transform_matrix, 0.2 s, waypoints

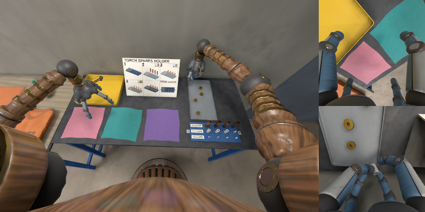R 854 -255 88, 1 0 -100, 68 73 0, 13, tips 0 -2 175, 35 0 179, 0 31 185, -35 0 179. L 528 443 167, 0 0 -100, 0 -100 0, 195, tips 0 110 179, 110 0 179, 0 -110 179, -110 0 179. Base. Camera 106 5 847, 51 2 -86, 3 -100 0
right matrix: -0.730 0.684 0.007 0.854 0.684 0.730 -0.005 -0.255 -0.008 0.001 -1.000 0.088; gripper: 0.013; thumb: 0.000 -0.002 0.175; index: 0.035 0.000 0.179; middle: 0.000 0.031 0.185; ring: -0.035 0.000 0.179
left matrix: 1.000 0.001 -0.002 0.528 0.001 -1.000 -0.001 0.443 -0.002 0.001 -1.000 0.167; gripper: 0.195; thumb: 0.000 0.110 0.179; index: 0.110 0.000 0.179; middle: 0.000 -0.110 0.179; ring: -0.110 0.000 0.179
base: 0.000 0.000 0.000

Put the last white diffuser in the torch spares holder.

right matrix: -0.760 0.650 0.001 0.831 0.650 0.760 -0.001 -0.269 -0.002 0.000 -1.000 0.105; gripper: 0.000; thumb: 0.000 -0.003 0.174; middle: 0.000 0.021 0.181
left matrix: 1.000 0.000 -0.001 0.528 0.000 -1.000 0.000 0.442 -0.001 0.000 -1.000 0.168
